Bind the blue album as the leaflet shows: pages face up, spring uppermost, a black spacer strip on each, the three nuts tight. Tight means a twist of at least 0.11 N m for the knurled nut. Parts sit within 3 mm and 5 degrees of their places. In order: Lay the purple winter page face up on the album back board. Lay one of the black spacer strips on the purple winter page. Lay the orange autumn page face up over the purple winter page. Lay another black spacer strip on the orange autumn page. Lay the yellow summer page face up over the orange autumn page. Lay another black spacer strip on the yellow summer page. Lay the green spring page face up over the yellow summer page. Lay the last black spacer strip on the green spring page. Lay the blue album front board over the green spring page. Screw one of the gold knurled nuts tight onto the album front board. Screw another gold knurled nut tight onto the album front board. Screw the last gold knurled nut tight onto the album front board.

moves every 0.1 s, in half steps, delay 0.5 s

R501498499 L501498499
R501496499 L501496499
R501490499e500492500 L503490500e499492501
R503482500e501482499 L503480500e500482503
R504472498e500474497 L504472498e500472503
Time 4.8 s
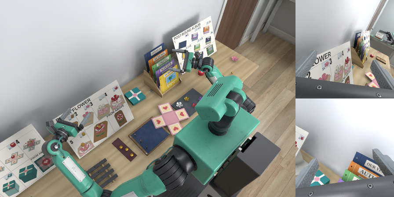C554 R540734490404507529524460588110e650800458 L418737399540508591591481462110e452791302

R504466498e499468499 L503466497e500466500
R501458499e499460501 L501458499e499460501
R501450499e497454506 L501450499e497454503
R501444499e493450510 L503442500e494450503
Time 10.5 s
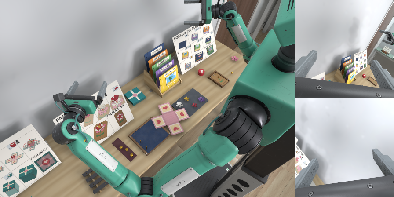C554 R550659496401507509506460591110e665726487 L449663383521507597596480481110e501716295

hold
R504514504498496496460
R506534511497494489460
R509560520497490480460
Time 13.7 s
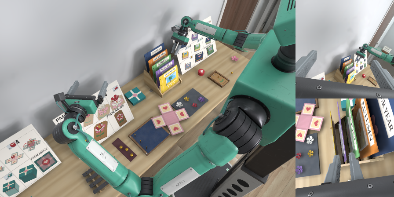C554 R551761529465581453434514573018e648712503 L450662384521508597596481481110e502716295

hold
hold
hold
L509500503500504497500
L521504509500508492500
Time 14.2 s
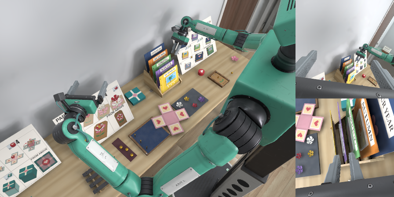C554 R551761529465581453434514574018e648712503 L450662384521508597596481481110e502716295

L534508516501514484500e502502504
L547510523499520477500e503504506
L559512528501526470500e503506508
L573514531499532463500e503508511
L583516532496536458500e505510513
L591514529494542451500e506512514
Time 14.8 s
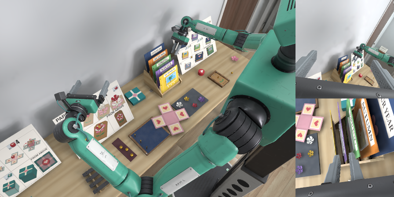C554 R551761529465581453434514574018e648712503 L452663385525507597595477477110e502716295

L598514524494548445500e507512515
L601510518491554439500e507514515
L601508513488558437500e508514518
L598504507484564433500e509516520
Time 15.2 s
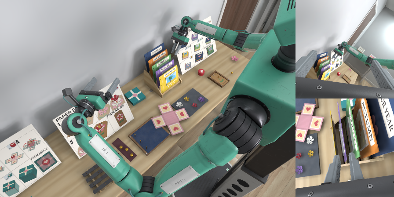C554 R551761529465581453434514574018e648712503 L465666392544499590580456460110e503718296

L592500499482570428500e513516521
L582498492481574424500e515518519
L568498490480576423500e516520518
L552502489478580424500e518520519
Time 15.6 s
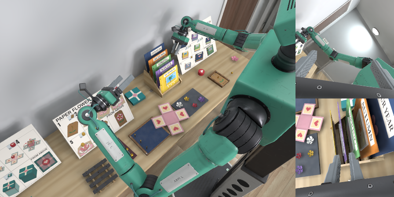C554 R551761529465581453434514574018e648712503 L484669397569479570538428441110e505720298

R501496499 L538506492480584423500e518520519
L523512497481586421500e519520521
L509522503482586420500e520520519
L499536510484584421500e520518516
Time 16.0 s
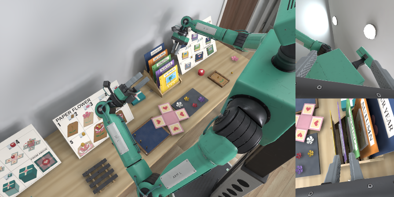C554 R551761529465581453434514574018e648712503 L502669398575445536466420450110e508724301

L493552519487584421500e522520518
L492566526489582421500e523520516
L494582533492578421500e523518516
L500596538495572421500e522516515
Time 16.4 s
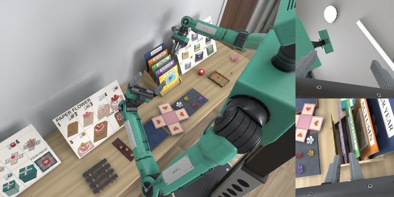C554 R551761529465581453434514574018e648712503 L509671397546412508411454500110e512728304

L508610541496568419500e523516514
L518618539498562421500e523516511
L529622533497554425500e521514509
L539626529497546428500e519512509
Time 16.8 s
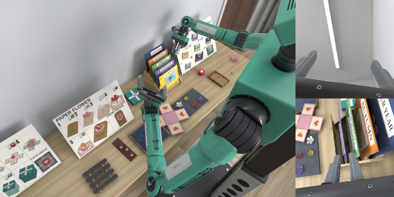C554 R551761529465581453434514574018e648712503 L508683402492400504418509557110e517732307

L549624524498540432500e519512509
L556620517497534436500e519512509
L558612508496528441500e516510507
L559602501494524445500e514508505
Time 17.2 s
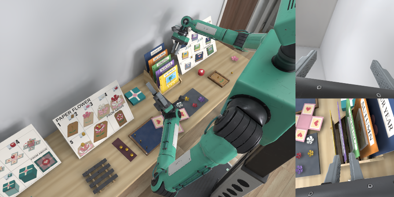C554 R551761529465581453434514574018e648712503 L510707411444420521469543585110e521736309

L558592497494518453500e513506504
L554578493493514461500e511504505
L548564490495510468500e507504504
L539550490496508475500e506504503
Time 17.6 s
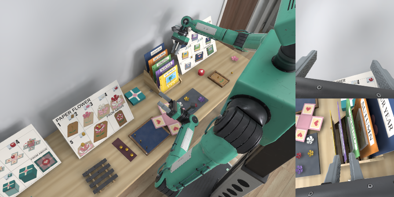C554 R551761529465581453434514574018e648712503 L519730415423449538511548587110e525738311

L528536491497506480500e504502501
L517520494498504487500e501500501
L507508496
hold
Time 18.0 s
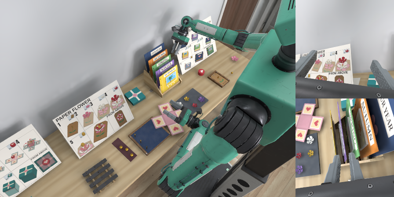C554 R551761529465581453434514574018e648712503 L532752415417482552541542581110e528740311

L500498497
hold
hold
hold
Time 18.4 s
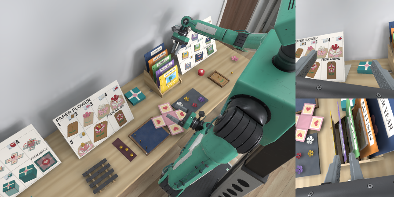C554 R551761529465581453434514574018e648712503 L538759414417493555549537579110e529740312

hold
L501498496
hold
L501498496
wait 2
R495512487 L501504499495502509460
R487530476 L506508500491504519460
R478544468e477524481 L509514503488506527460
R475548465e474526478 L511518505487506531460
R478546468 L510520507484506534460
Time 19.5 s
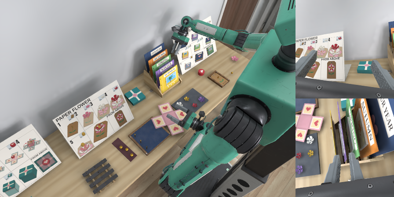C554 R551761529465581453434514574018e648712503 L538758414417492555549537579110e530740311

R484538474 L511518505484508534500
R491528475 L511520505483508536500e488496516
R498520473500500500500 L511520505483508536500e486496517
R508508474 L511520505484508534500e489498517
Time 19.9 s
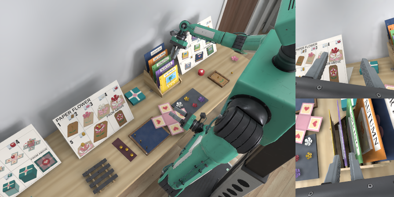C554 R549766525465581453434514573018e646714501 L539760415420486558546547575066e529740312

R514498477500500500482 L514520505484508534500
R512494484 L513520507485508536500
L513522507484508534500
L513522507484508534500
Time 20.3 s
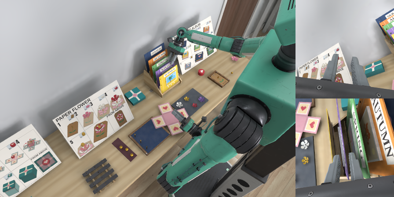C554 R545775520465581453434514574018e643718497 L541764416428475564536566566026e528740315

L513522507484508534500e489496514
L510518504487506529500e489494514
R501494499 L507512501491504521500
R500480500 L506506500495502511500
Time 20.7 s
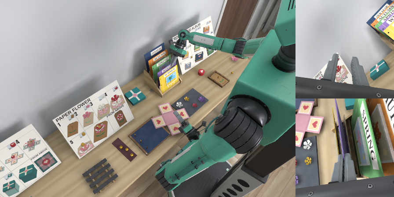C554 R547776516465581453434514574001e647720496 L544769418441465573518582555026e526740318

R499462501
R494438503
R494420506
R492402509e494476521
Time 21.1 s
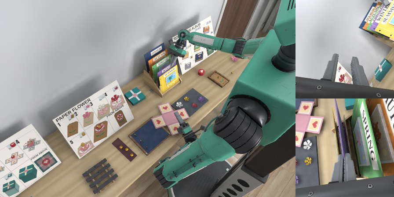C554 R547776516465581453434514574001e647720496 L546774420452462579503589545026e524739320

R492396506e488476522
R490388507
R490392505499500499500
R484410485493504493500
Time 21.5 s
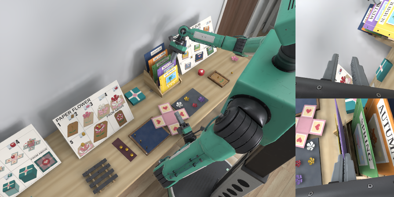C554 R546767517465581453434514574001e647717498 L546775420454461580499590543026e524739321

R478438460484508488500
R473480436478510482500
R471514423474512478500
R469530416472514477500e457532473
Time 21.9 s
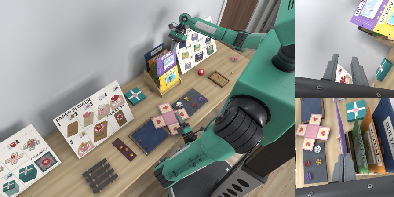C554 R544745519465581453434514574001e647712503 L546775420454461580499590543026e524739321

R469532416472514477500e458534469
R471532414472512477500e459532467
R471532414472512477500e461528466
R469530416474514478500e462528464
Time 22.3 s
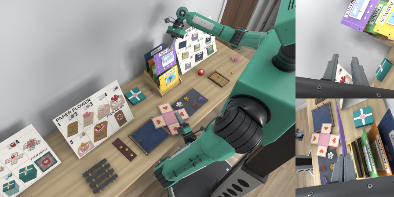C554 R540736513469579447439526575001e641709505 L546775420454461580499590543026e524739321

R469530416474514478500e464530463
R469530416472514477500
R471530417472514477500
R471530417472514477500
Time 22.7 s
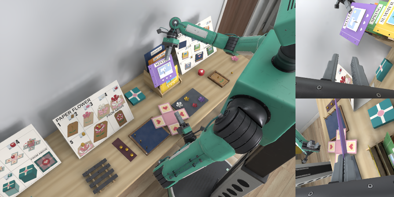C554 R534743493478571433455553571001e633715499 L546775420454461580499590543026e524739320

R470528419474514478500
R471526423475512479500
R474524429477512481500
R480518445481510485500e475518462
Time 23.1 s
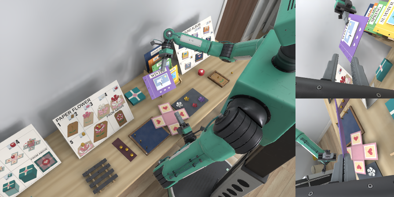C554 R527750476482560422473573563001e626722491 L546775420454461580499590543026e524739321

R486512462488506489500
R495506482
hold
hold
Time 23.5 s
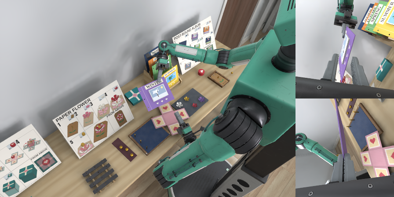C554 R521756459483548414491586550001e620727482 L546775420454461580499590543026e524739320

hold
hold
L495492511
L488484527
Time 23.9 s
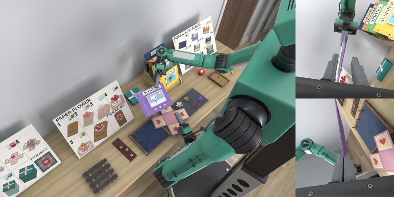C554 R518759453483543411499590543001e617730476 L546775420454461580499590543026e524739321

L481478540
L477476547
L476474546e484492529
L479476543e484490529
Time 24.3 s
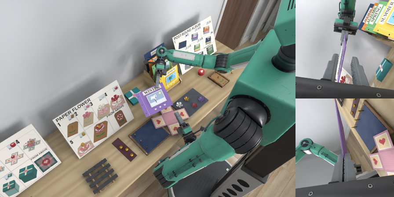C554 R519759453483543411499590544001e617730477 L546775420454461580499590543026e524739321

L481480537e487492526
L484484529
L492490514
L499494504
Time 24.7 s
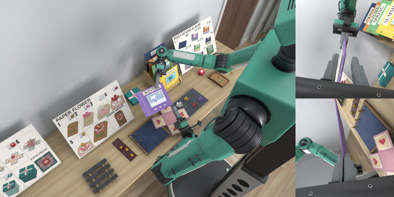C554 R519759453483543411499590544001e617730477 L542770429454461580499590543026e522738324

hold
L501498499501500501474
hold
L501500499500500500500
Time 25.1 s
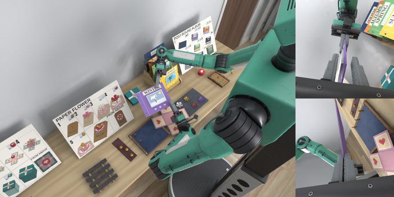C554 R519759453483543411499590544001e617730477 L537767436454461580499590543026e520736329

hold
L501498496
hold
hold
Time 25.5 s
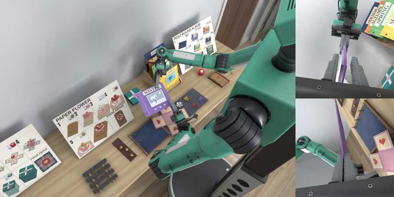C554 R519759453483543411499590544001e618730477 L537766437454461580498590543014e520736329

hold
R500498500500500500523
hold
hold
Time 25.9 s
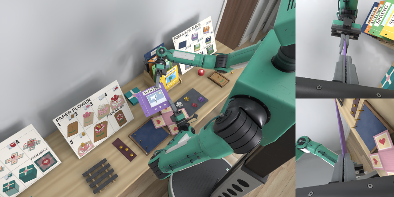C554 R519759453483543411499590543001e617730477 L537767437454461580499590543001e520736329

hold
R503496500
R506490514
R509482534
R514472555
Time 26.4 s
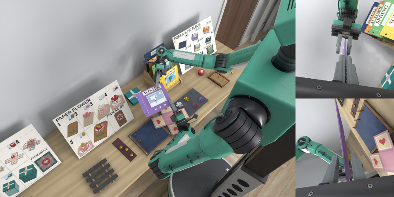C554 R518759453483542411499590543024e617730477 L537767437454461580499590543001e519736329

R519466567503498503494 L503500497
R525466579509496508500 L504504482497498497500
R529470580517492514500 L503512462491494495500
R532474580525488518500 L501520438484490491500
R533478575526484519500e509470537 L497524425480486486500e497496436
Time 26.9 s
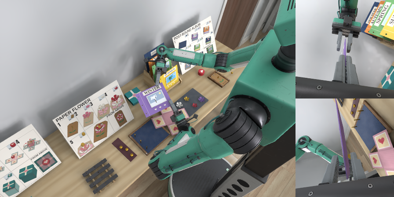C554 R519758455483543411499590543024e618729478 L537767436454461580499590543001e520736329

R532480574527484520500 L487522421474482484500e494492434
R532480574527484520500 L478520430473480482500e494488436
R530480578529486519500 L471528437473480480500e496490444
R530482578529486519500 L473542444474482481500e502494458
